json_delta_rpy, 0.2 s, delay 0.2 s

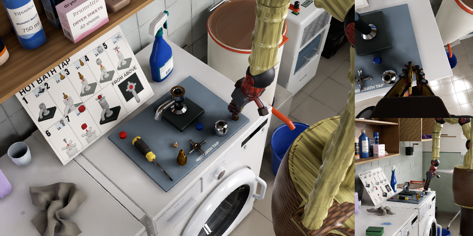R 486 18 57, 33 1 -94, 3 -100 0, 7. Camera -269 647 1296, 54 -28 -79, -52 -85 -5

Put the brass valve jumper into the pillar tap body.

{"arm": {"position": {"x": 2.7, "y": 3.1, "z": 31.5}, "rotation": {"roll": -0.1, "pitch": 0.1, "yaw": 0.5}, "grip": 0.00}}
